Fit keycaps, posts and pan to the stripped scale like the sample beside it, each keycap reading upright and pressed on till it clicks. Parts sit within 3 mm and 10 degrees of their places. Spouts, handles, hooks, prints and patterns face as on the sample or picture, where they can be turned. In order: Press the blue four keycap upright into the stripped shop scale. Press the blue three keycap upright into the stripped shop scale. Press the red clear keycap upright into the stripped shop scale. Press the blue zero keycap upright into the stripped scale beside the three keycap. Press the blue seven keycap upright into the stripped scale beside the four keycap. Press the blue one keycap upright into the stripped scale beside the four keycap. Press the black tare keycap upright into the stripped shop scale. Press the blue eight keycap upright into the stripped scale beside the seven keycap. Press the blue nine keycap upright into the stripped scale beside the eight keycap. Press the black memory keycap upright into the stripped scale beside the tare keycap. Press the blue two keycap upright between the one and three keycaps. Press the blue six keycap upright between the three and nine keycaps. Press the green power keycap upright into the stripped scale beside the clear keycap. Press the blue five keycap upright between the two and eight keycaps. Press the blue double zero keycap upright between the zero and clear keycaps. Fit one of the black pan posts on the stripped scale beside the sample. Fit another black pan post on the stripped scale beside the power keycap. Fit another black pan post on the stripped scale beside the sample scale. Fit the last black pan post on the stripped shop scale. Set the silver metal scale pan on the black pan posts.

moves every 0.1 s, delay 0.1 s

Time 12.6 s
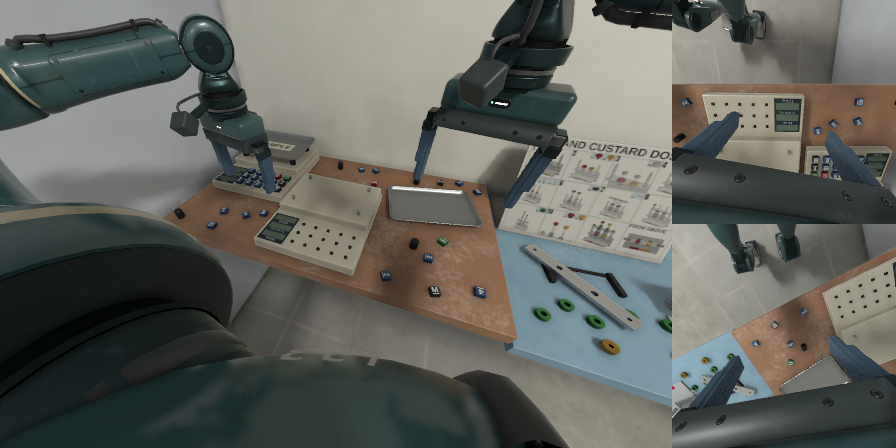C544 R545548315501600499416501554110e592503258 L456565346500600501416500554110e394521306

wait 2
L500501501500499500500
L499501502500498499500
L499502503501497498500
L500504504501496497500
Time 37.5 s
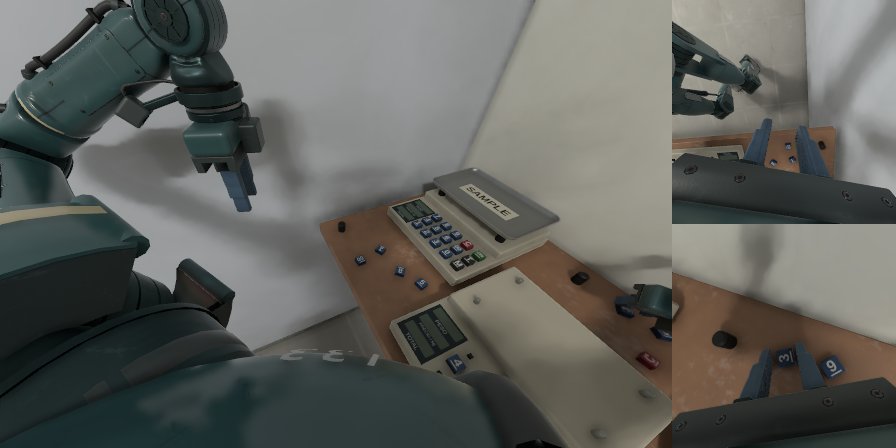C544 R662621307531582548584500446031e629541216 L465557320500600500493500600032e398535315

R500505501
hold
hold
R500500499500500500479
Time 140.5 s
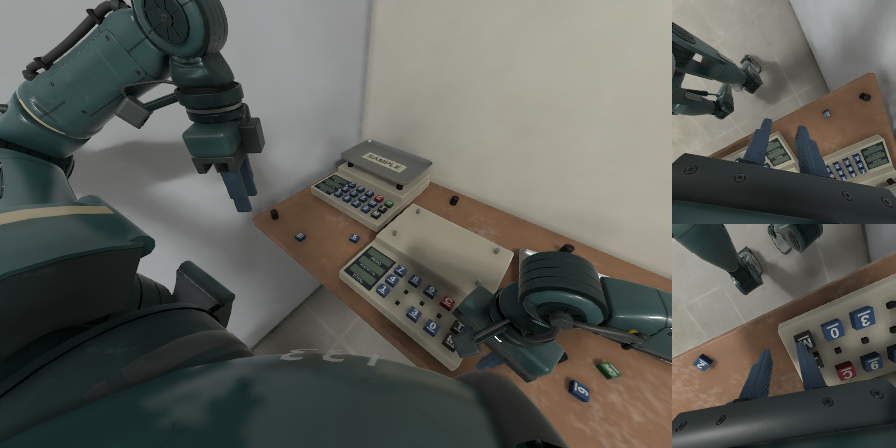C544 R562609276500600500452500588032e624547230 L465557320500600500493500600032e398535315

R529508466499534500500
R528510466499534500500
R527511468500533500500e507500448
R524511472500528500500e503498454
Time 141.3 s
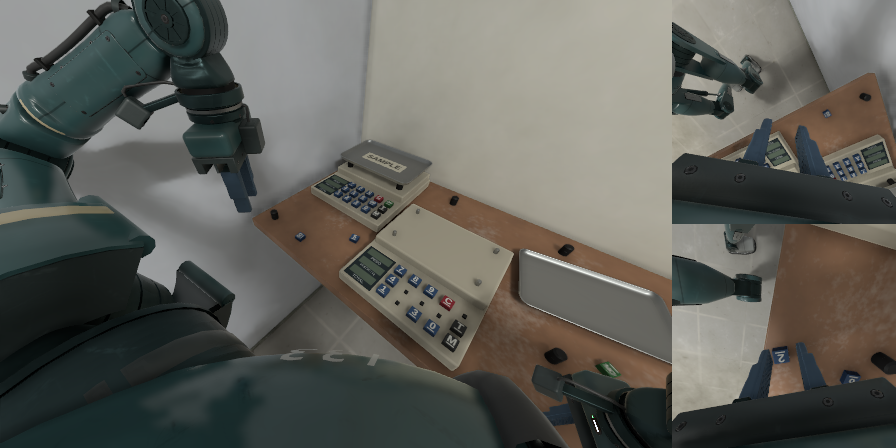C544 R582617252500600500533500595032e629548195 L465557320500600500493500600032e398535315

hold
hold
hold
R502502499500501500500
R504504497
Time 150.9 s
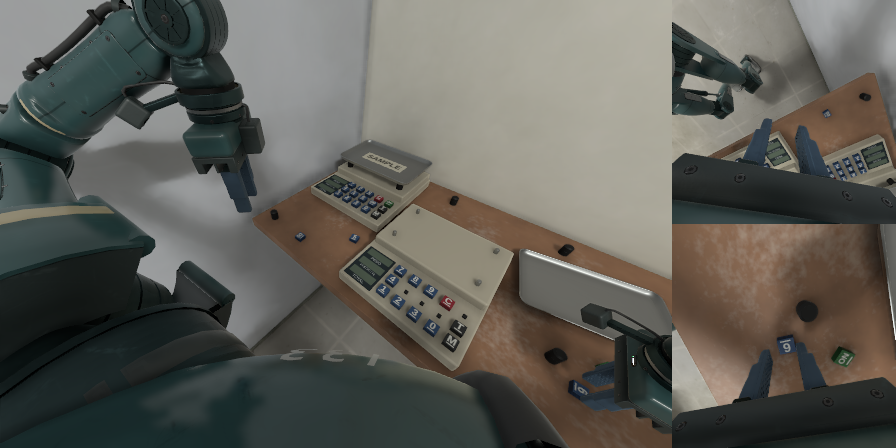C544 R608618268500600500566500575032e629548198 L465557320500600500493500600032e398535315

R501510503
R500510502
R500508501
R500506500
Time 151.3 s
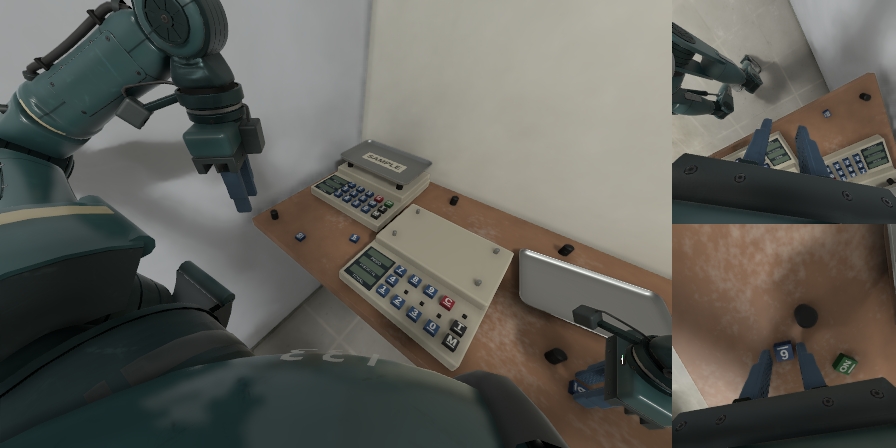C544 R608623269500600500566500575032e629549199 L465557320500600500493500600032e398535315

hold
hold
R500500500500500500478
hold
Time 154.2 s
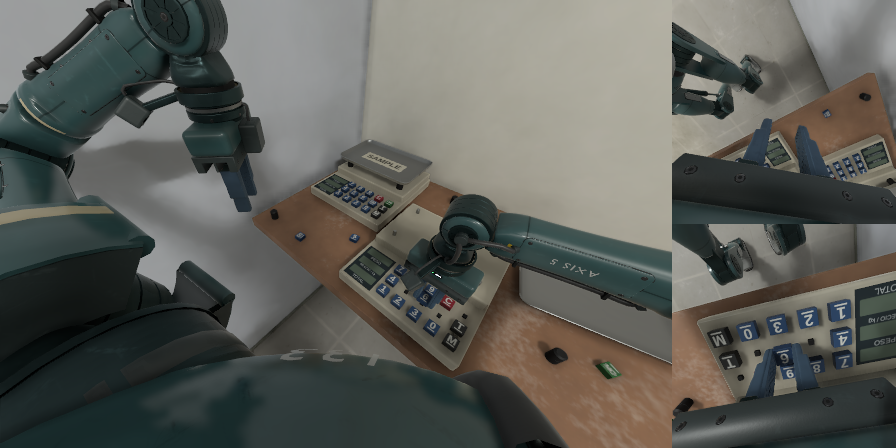C544 R546609304500600499427500569022e605547258 L465557320500600500493500600032e398535315

R500503500
R500505500
R500506500
R500505500
R500505500
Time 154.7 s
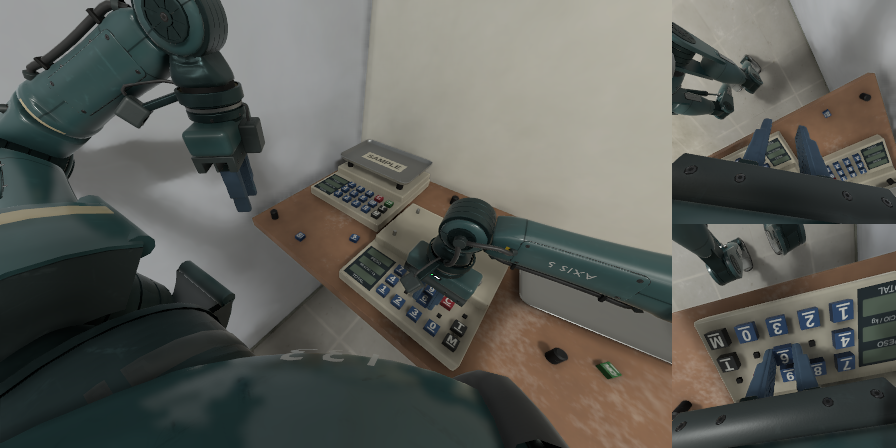C544 R546611304500600499427500569022e605548258 L465557320500600500493500600032e398535315

R500507500
R501509500
R501510500
R501512500
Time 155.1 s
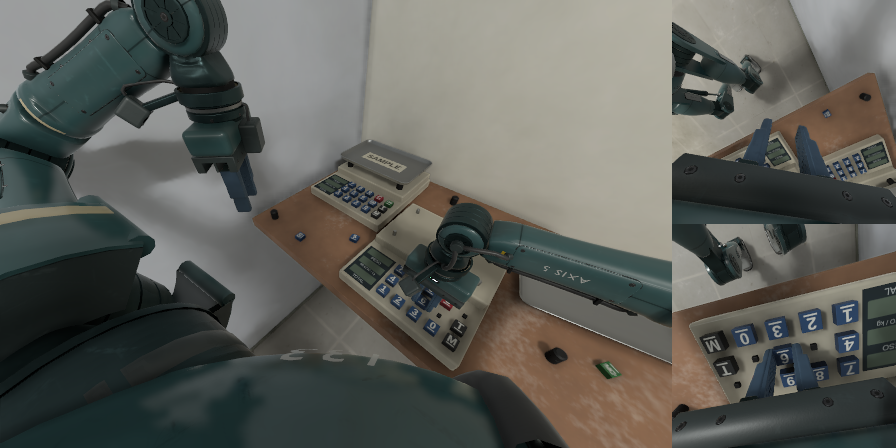C544 R546613304500600500427500569022e605549258 L465557320500600500493500600032e398535315

R501514500500500500500
R501515500
R501514500
R501507500
R501501500
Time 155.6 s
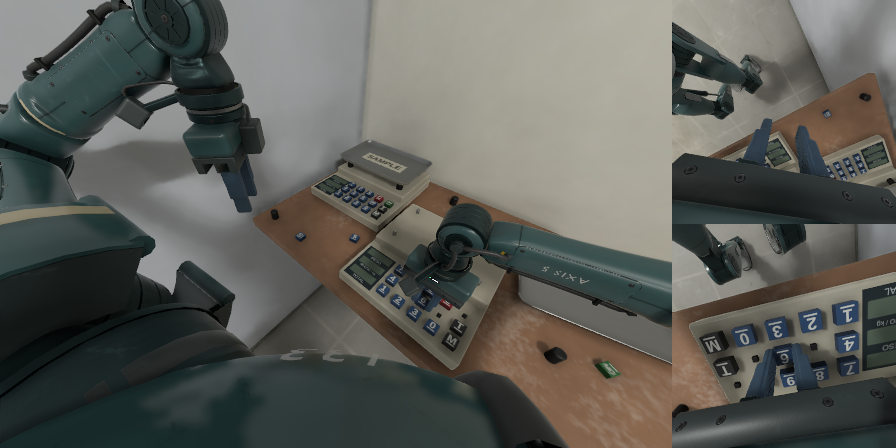C544 R546613304500600500427500569022e605549258 L465557320500600500493500600032e398535315

R501499500
hold
hold
hold
R501499500500500500510
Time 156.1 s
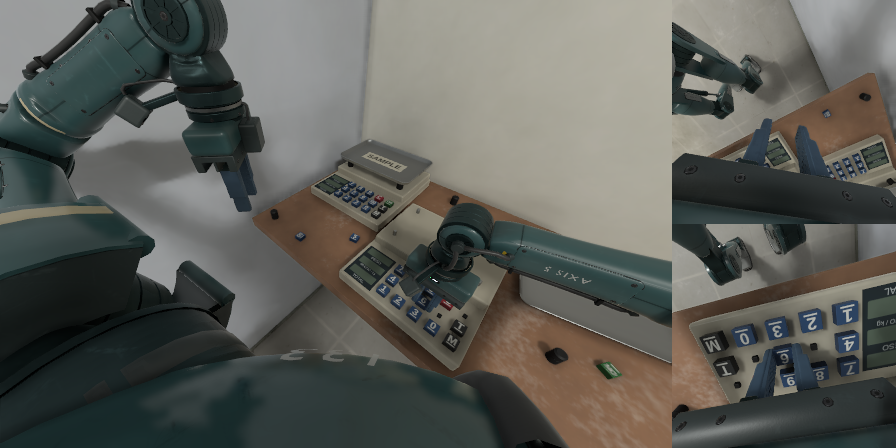C544 R546613304500600500427500569022e605549258 L465557320500600500493500600032e398535315

R501499500500500500504
R500498500
R499494500
R501489500500500500506
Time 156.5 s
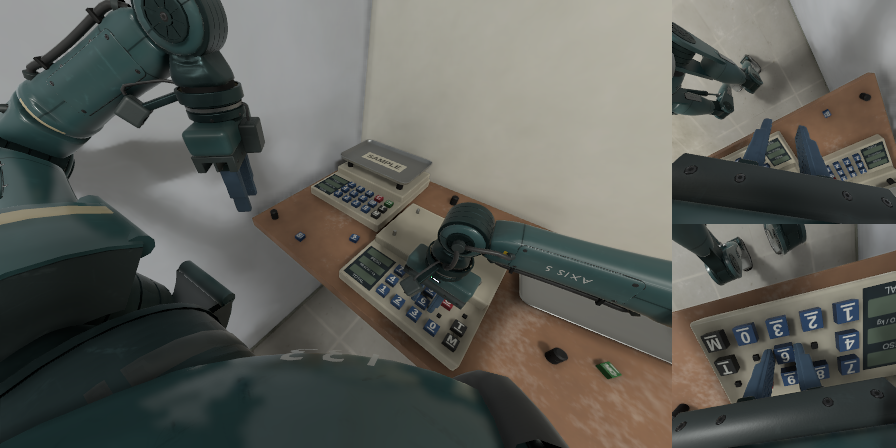C544 R546612304500600500427500569026e605548258 L465557320500600500493500600032e398535315

R511485496500502500500
R524482492500505500500
R537485487500508500500
R546491484500510500500
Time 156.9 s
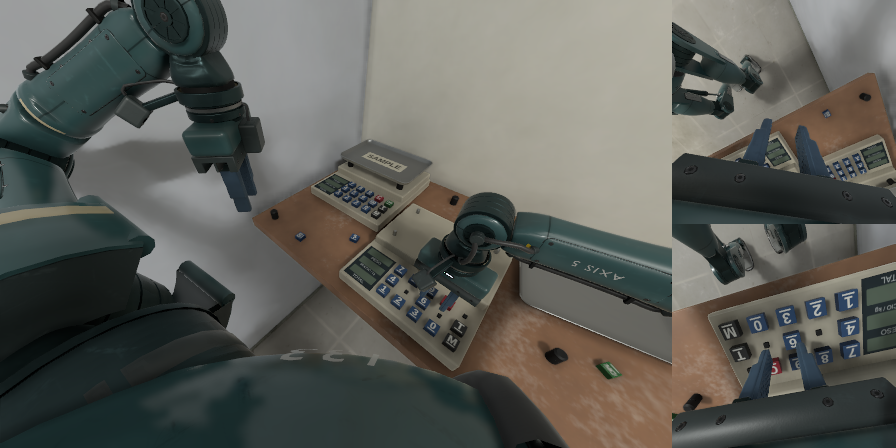C544 R556605301500600500433500574032e612544251 L465557320500600500493500600032e398535315

R551496482500511500500
R552498482500511500500
R552501482500511499500
R551503481500511499500
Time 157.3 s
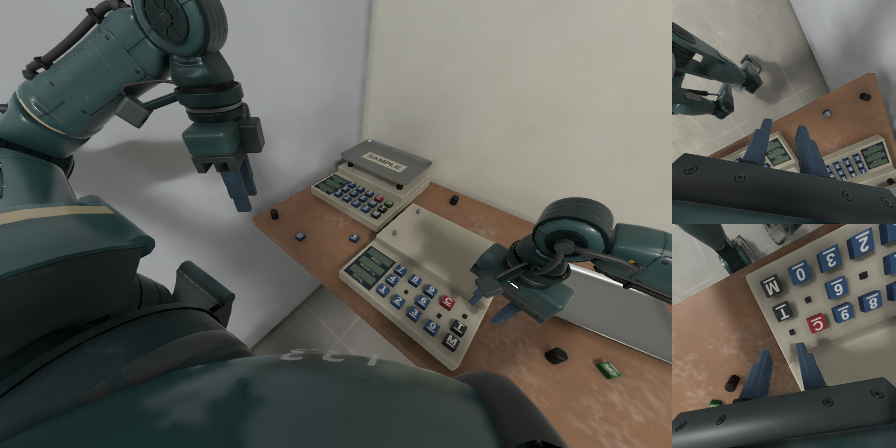C544 R576603294499600500444499583032e623543232 L465557320500600500493500600032e398535315

R551505481499510500500
R552507482500510500500
R552509482500511500500e508497464
R551510482500511500500e505498469
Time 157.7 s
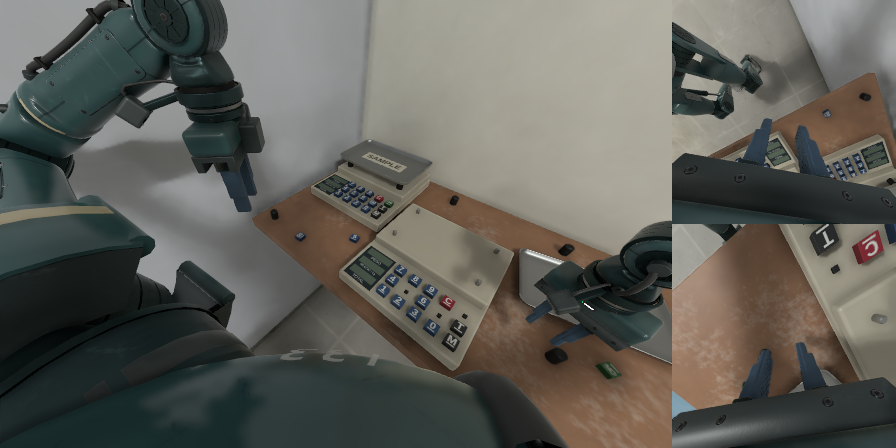C544 R599606286499600500458499591032e629543215 L465557320500600500493500600032e398535315

R550512483500511499500
R548515483500510499500
R541516486500508500500
R531517489500507500500
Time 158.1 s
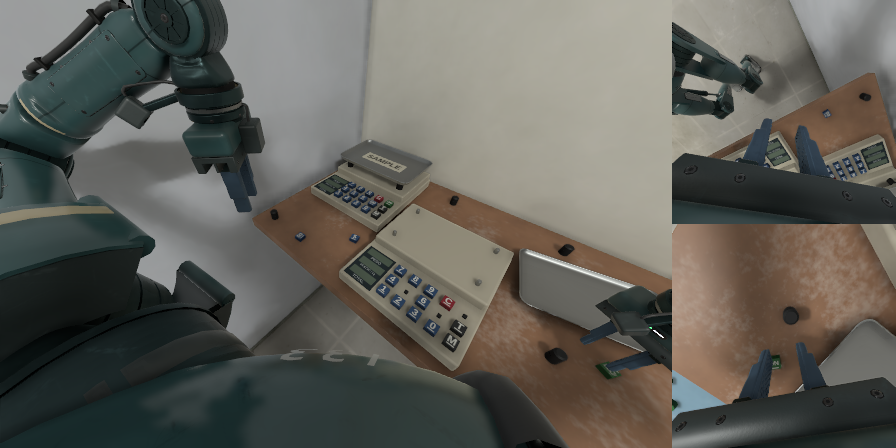C544 R620612278500600500473500596032e630545204 L465557320500600500493500600032e398535315

R518515494
R508512497500502499500
R503506499
hold
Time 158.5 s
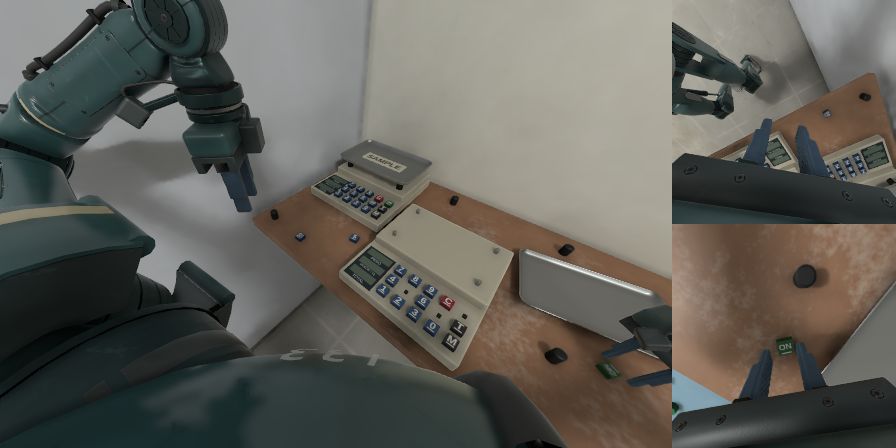C544 R627618276500600500479500598032e629547202 L465557320500600500493500600032e398535315

hold
R500504501
R500508502
R500511502
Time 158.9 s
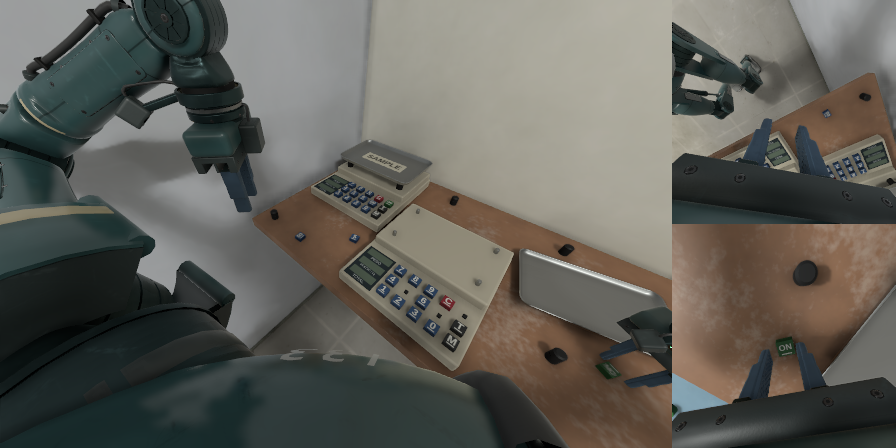C544 R628620276500600500479500598032e629547203 L465557320500600500493500600032e398535315

R500511502500499500500
R500509501
R500506500
hold
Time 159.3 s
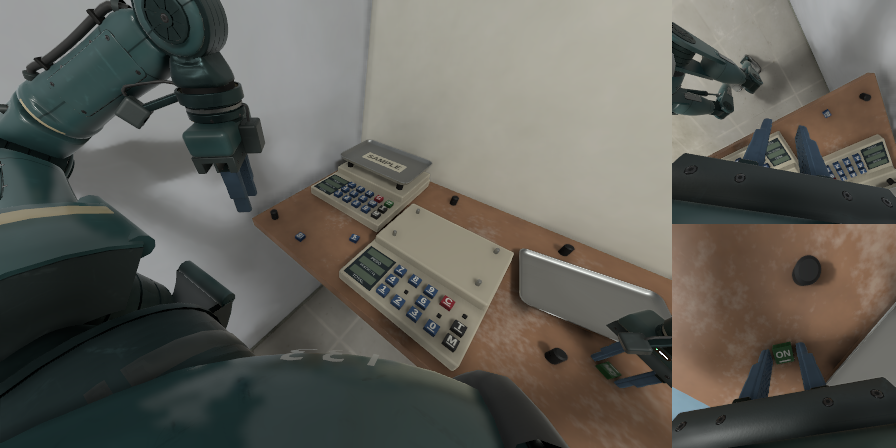C544 R628624277500600500478500598032e629549204 L465557320500600500493500600032e398535315

hold
R500500500500500500478
hold
hold
hold
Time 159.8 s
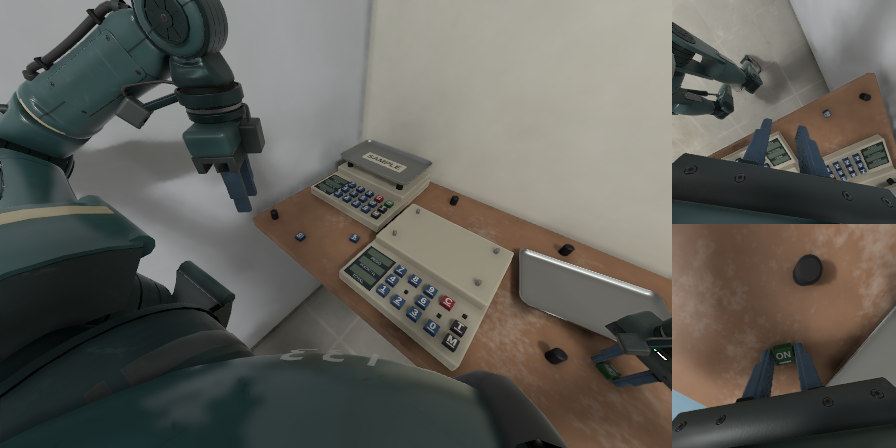C544 R628624277500600500478500598023e629549204 L465557320500600500493500600032e398535315

hold
hold
R499493500500502500500
R497486501500504500500
R491482503500511500500
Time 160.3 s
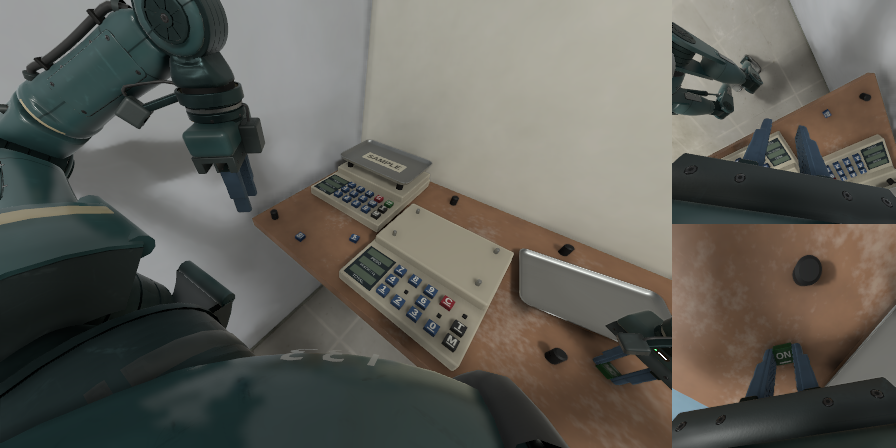C544 R627621277500600500481500598022e629548204 L465557320500600500493500600032e398535315

R483482506500519501500
R478485508500525501500
R476488509500528500500e500495510
R475490509500529500500
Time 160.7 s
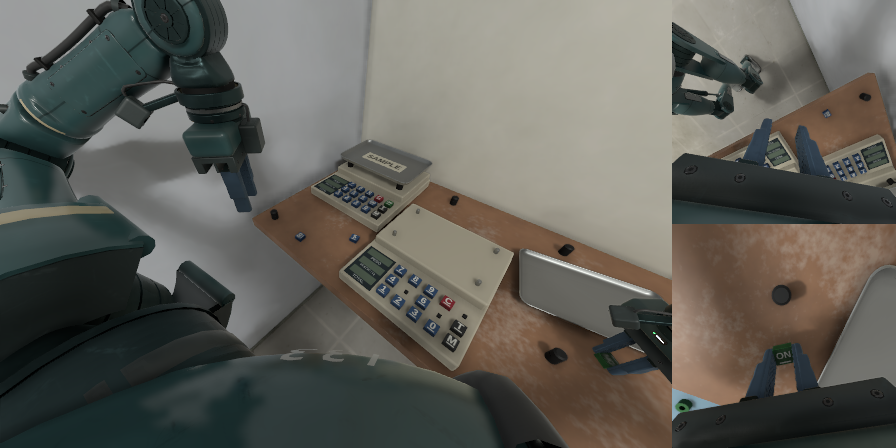C544 R620615279500600500511500599022e629546207 L465557320500600500493500600032e398535315

R475492508500530501500
R475494508500530501500
R475495509500530500500
R475495509500530500500
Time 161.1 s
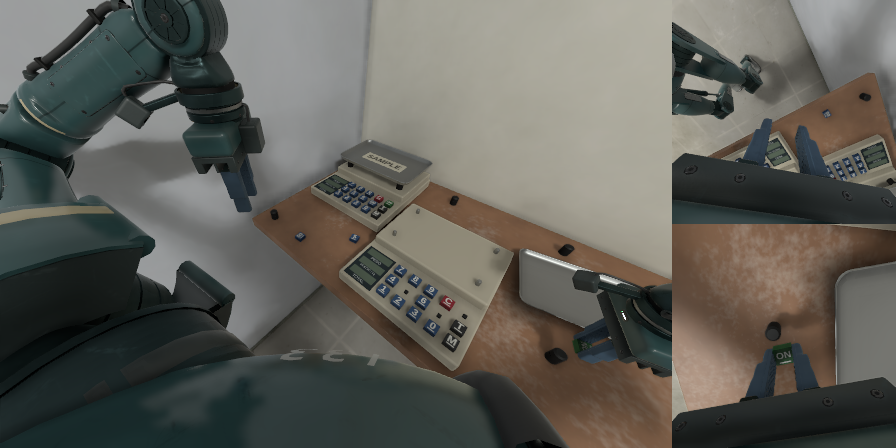C544 R609611283500600500554500584022e629546212 L465557320500600500493500600032e398535315

R475495509500530501500
R475496509500530501500
R475497508500530500500
R475497508500530500500e496500517
